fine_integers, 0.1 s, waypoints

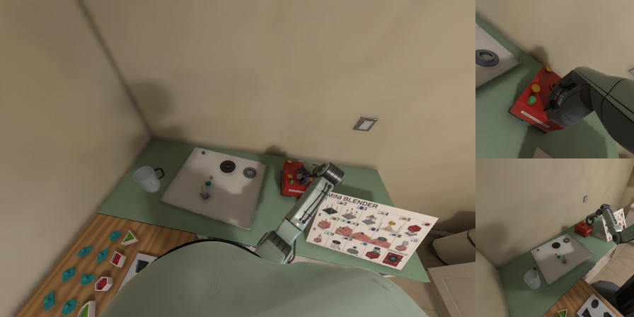R 341 -567 178, 0 0 -100, 78 -63 0, 19, tips 19 37 148, 31 75 150, 8 75 150, -14 52 68. Base. Head -29 49. Camera 98 -38 893, 57 -31 -76, -48 -88 0
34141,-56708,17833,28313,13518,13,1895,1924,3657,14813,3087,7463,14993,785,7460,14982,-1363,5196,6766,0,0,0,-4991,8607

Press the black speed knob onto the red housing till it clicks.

34228,-56613,15943,28297,13586,-11,445,2024,4761,14525,2975,6797,14798,771,6885,14776,-1362,5204,6768,8,1,6,-4954,8607
